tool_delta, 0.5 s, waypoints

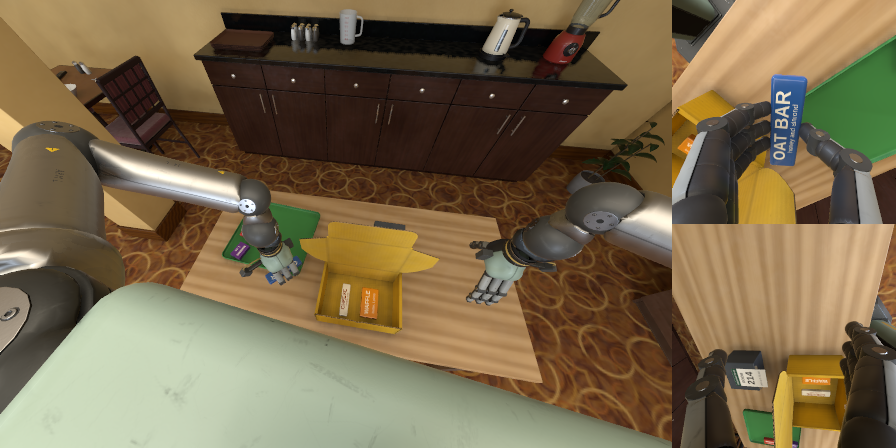R 375 564 226, 2 99 13, -17 14 -98, 126, tips 0 -75 145, 23 74 147, 0 74 147, -23 74 147. L -161 650 269, 2 100 2, -58 -1 81, 29, tips 0 25 145, 23 -21 146, 0 -21 146, -23 -21 147. Base. Head 16 56. Camera 801, 0 83 56, 100 0 0

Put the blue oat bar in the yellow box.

R501500501500500500500 L413383511499499438485t500480493i500510497m500509497r500510497 B500500500
